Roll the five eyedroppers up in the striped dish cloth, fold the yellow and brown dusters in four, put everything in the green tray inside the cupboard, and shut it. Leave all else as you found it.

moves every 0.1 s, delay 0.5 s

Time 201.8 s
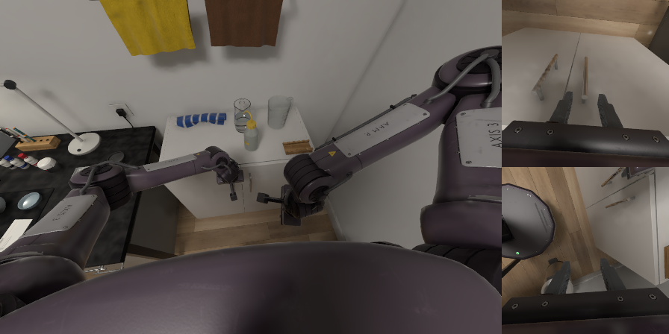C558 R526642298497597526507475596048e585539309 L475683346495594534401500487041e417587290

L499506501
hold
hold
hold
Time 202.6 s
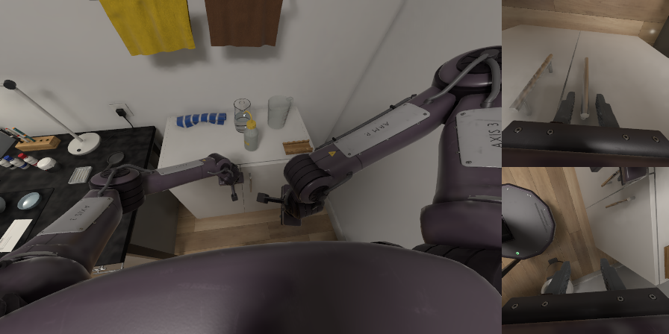C558 R526642298497597526507475596048e585539309 L475693350495594534401500487034e422590290

hold
L500499499500500500492
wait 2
L499499499500500500492
hold
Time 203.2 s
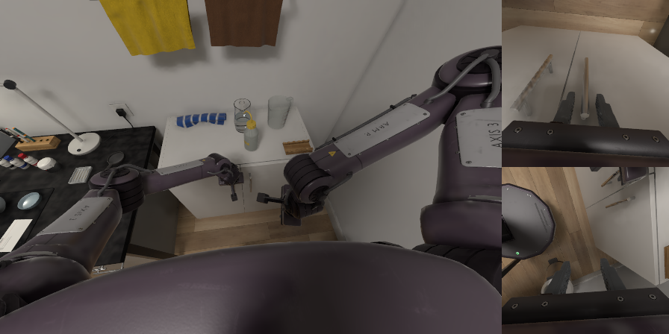C558 R526642298497597526507475596048e585539309 L475693350495594534401500487028e421590290

L500499499500500500492
hold
L499500499500500500495
hold
L499500499500500500495
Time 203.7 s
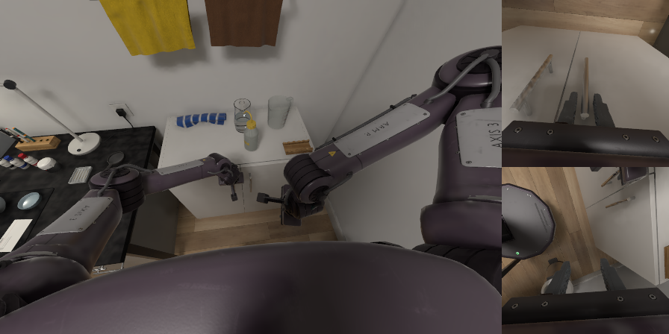C558 R526642298497597526507475596048e585539309 L475693350495594534401500487019e421590290

hold
hold
L499500497
L499500494500501500500
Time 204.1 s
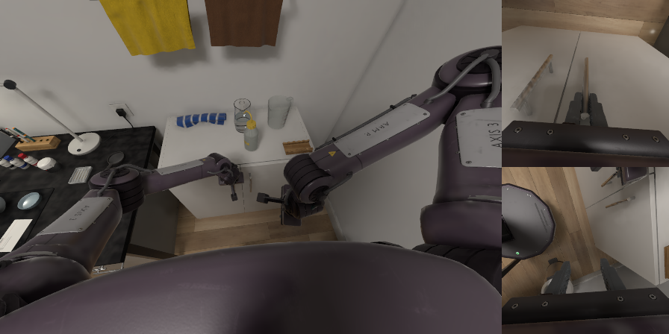C558 R526642298497597526507475596048e585539309 L475693350496594534401500487012e421590290

L499500493500502500500
L499500492500502500500
L499500491500502500500
L499500491500502500500
L499500489500503500500
L499500486500504500500
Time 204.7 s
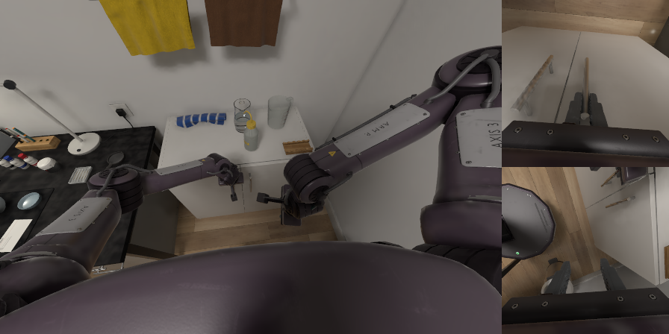C558 R526642298497597525507475597048e585539309 L475693349496594534401500488012e421590289

L498500483500505500500
L497500482500505500500e491496498
L496500478500506500500
L495500474500508500500
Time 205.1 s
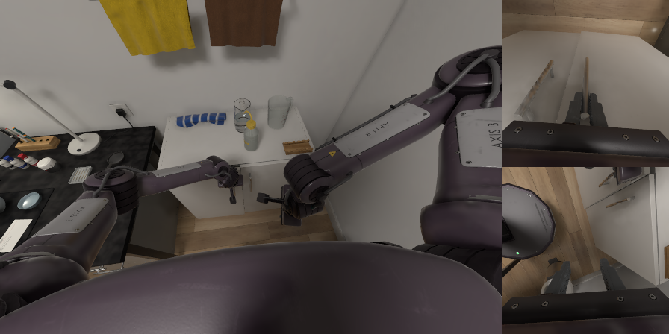C558 R526642298497597526507475596048e585539309 L475693346497594534400500491012e419590289

L493500471499509500500
L492500470499510500500
L490500470499510500500e482492494
L489500470499510500500e483491494
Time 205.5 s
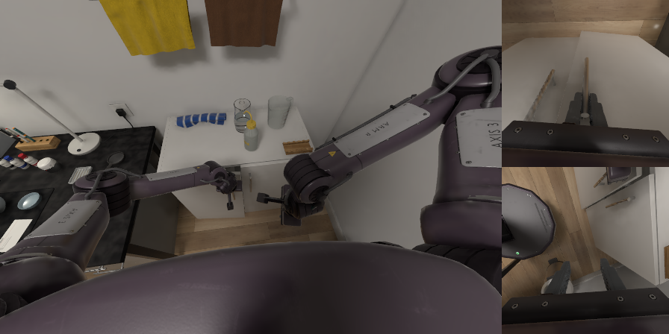C558 R526642298497597526507475596048e585539309 L475693339500594535400500500012e412588287

L488500471500510500500e482491492
L486500471500510500500e482491492
L486500474499509500500
L486500478499508500500
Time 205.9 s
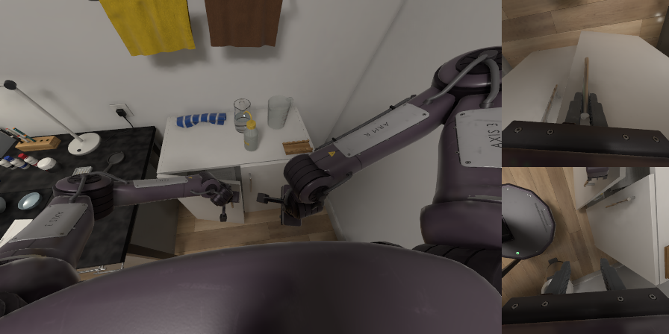C558 R526642298497597526507475596048e585539310 L473693328504594534401500513012e406587284

L488500483499506500500
L490500489500504500500
L493500495
hold
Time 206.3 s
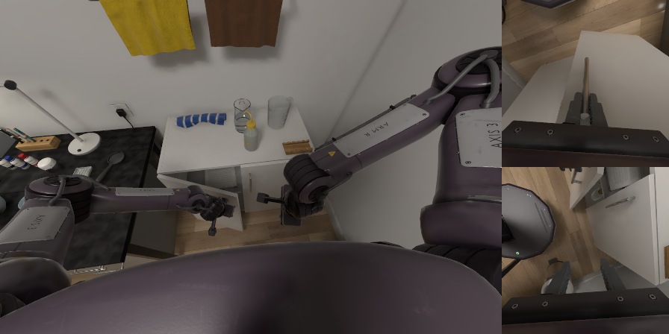C558 R526642298497597526507475596048e585539310 L469693314510594533404500529012e398583281

hold
R497500505500503501500 L497500502500500500500
R494501511500507502500 L498500501
R491503516501511503500
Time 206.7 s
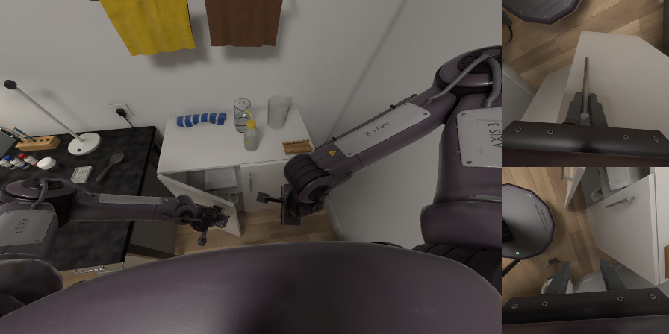C558 R526642299497597526507475596048e585539310 L465693306513594532408500539012e392581278

R490504520501514504500 L498500500
R489505522500515505500 L499500499
R489507522500516505500
R488508522501516504500e490505505 L500500499
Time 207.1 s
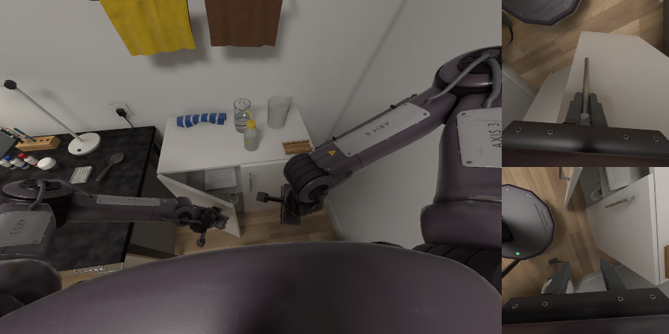C558 R525642300497597526509475596048e585539310 L464693305513594532408500539012e392580278

R488509522501516504497
R489509521501516505497
R489510520501516505500 L500500499
R489510520501515505500
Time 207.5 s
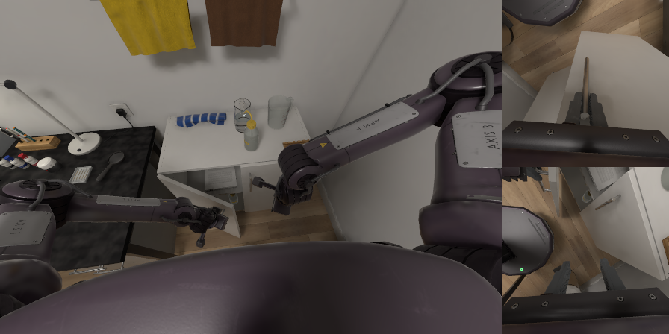C558 R521644308496596527529476592048e585541310 L465693305514594532408500539012e392580277

R489511520501515505500
R489512519501516505500
R489512518501516505500e489510505
R488514518501516506500
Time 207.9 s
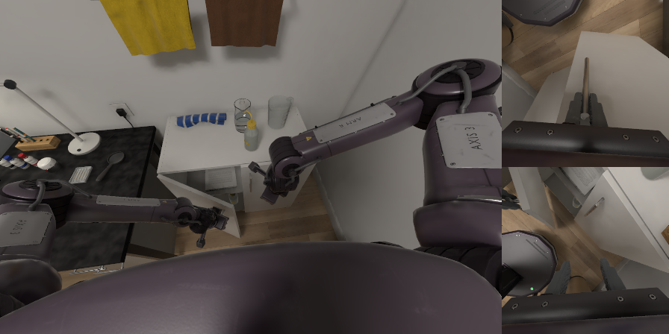C558 R516648318497596528553477582048e582544312 L465693305514594532408500539012e392581277

R487515519500516506497
R487517518500515506500
R487518517501515506500
R487520516501515506496
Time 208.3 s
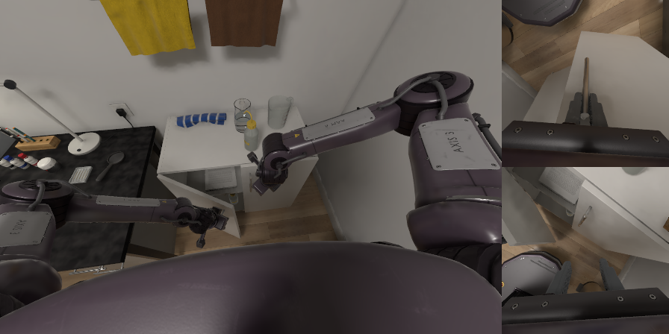C558 R511654328497595530573481566045e578550314 L465693305513594532408500539012e392581277

R488521516501515505500
R491520515501515505500e486516500
R494519512500514505500
R496518510500510504500
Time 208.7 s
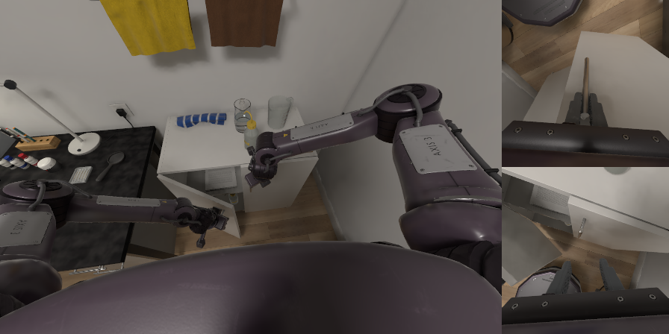C558 R506661336496595531588488547045e573556315 L465693305513594532408500539012e392581277

R498519509501507503500
R499521508
R499522507500501501497
R499521507e489510498
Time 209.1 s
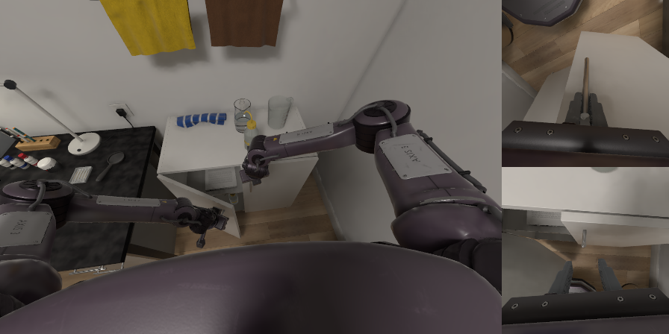C558 R500670344496594533597495524041e567565315 L465693304513594532408500539012e392581277

R500518506500500500495
R500515505
R500514504
R500513504
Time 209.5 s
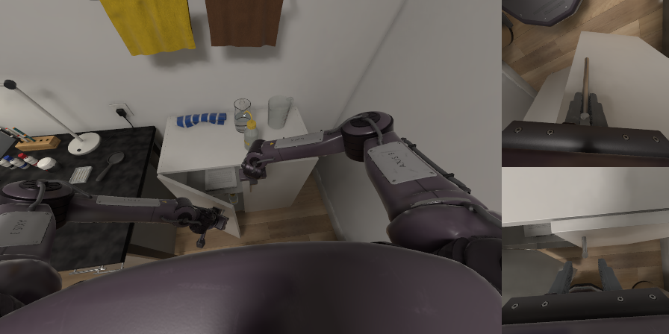C558 R499680348496594534599499513041e563571314 L465693304513594532408500539012e392581277

R500511503
R500506501
R500500500501500501497
hold
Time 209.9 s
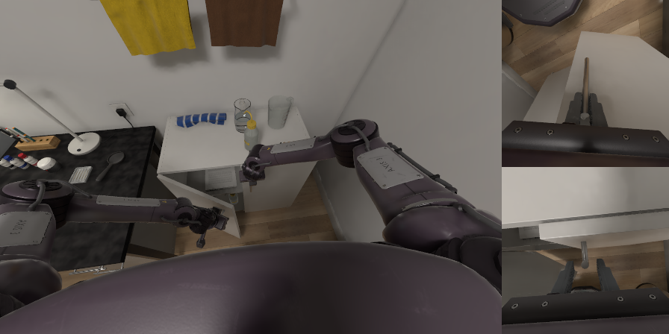C558 R499688351496594533599500512036e559576313 L465693304513594532408500539012e392581277

R501499499500500500500
hold
hold
hold
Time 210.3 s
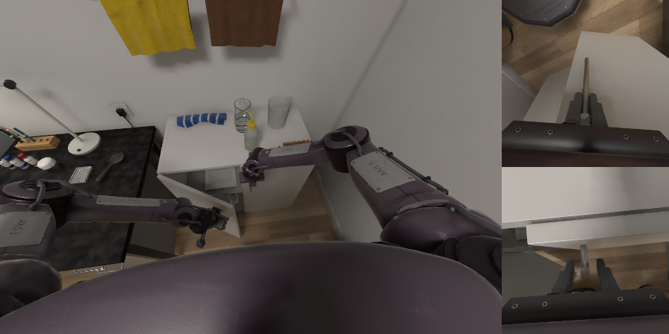C558 R498693353496594533599500513036e557579311 L465693304513594532408500539012e393581277

hold
hold
R502499499
hold
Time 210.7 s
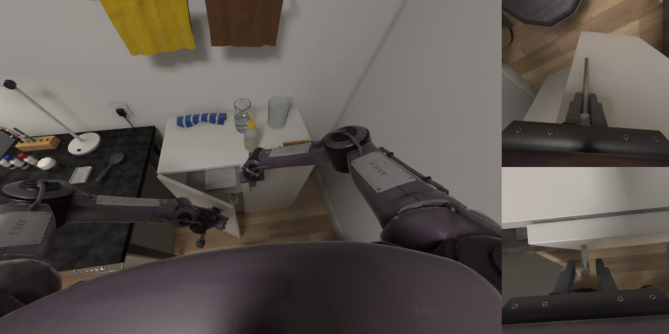C558 R498693353496594534599500513033e557579311 L465693305513594532408500539012e392581277

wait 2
R501500500500500500492
hold
R500499499500500500492
hold
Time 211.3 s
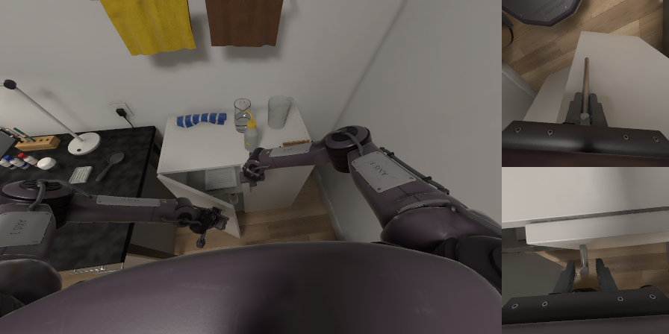C558 R499693353496594534599500513033e557579311 L465693305513594532408500539012e392581277

R501499499500500500492
hold
hold
hold
R500499499500500500492
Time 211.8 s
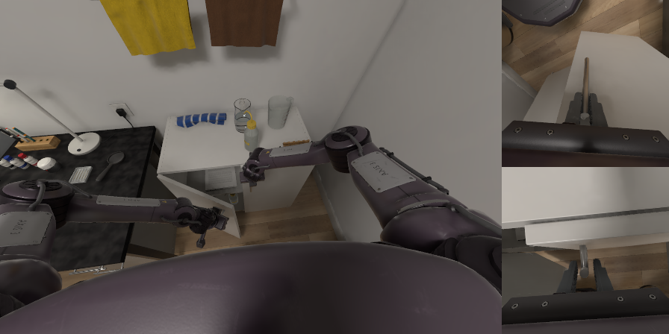C558 R499693353496594534599500513025e557579311 L465693304513594532408500539012e392581277

hold
R501499499500500500495
hold
R501499500500500500495
L501500499500500500500
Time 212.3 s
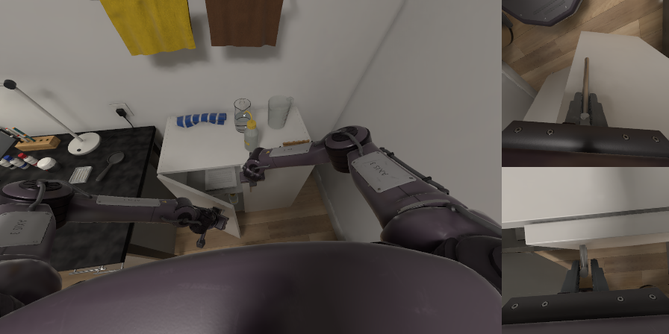C558 R498693353496594534599500513012e557579311 L465693304513594532408500539012e392581277

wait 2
R502499497501499500510
R502499495501498500497
R503499494
R503499492500498500495
R503499491500498500493e501497501
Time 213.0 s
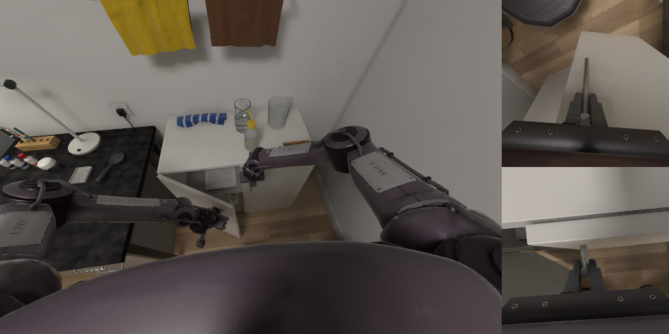C558 R499693353496594533599500513012e557579312 L465693305513594532408500539012e393581277

R503499491500497500500
R505500489500497500495
R506500486500496500500e511503498
R507500483500495500500e515505496
